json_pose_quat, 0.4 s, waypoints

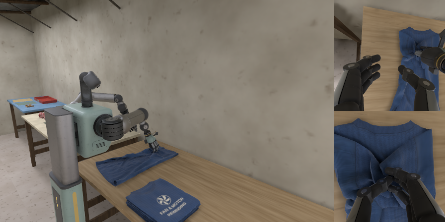R 638 46 41, 29 -25 -92, -3 -97 26, 0, tips 0 -2 142, 23 0 143, 0 14 149, -23 0 143. L 575 253 192, 38 -16 -91, -4 -99 15, 40, tips 0 29 145, 23 -28 147, 0 -28 147, -23 -29 146. Base. Camera -483 -1174 804, 70 67 -24, 70 -72 1
{"right": {"position": [0.638, 0.046, 0.041], "rotation": [0.130, 0.981, 0.005, 0.145], "gripper": 0.000, "thumb": [0.000, -0.002, 0.142], "index": [0.023, 0.000, 0.143], "middle": [0.000, 0.014, 0.149], "ring": [-0.023, 0.000, 0.143]}, "left": {"position": [0.575, 0.253, 0.192], "rotation": [0.079, 0.978, -0.004, 0.194], "gripper": 0.040, "thumb": [0.000, 0.029, 0.145], "index": [0.023, -0.028, 0.147], "middle": [0.000, -0.028, 0.147], "ring": [-0.023, -0.029, 0.146]}, "base": [0.000, 0.000, 0.000]}

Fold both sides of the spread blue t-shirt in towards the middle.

{"right": {"rotation": [0.129, 0.981, 0.004, 0.145], "thumb": [0.000, 0.006, 0.138], "index": [0.023, 0.000, 0.144], "middle": [0.000, 0.000, 0.143], "ring": [-0.023, -0.001, 0.143]}, "left": {"position": [0.574, 0.253, 0.193], "rotation": [0.077, 0.978, -0.004, 0.194], "thumb": [0.000, 0.030, 0.145], "index": [0.023, -0.029, 0.147], "middle": [0.000, -0.029, 0.147]}}
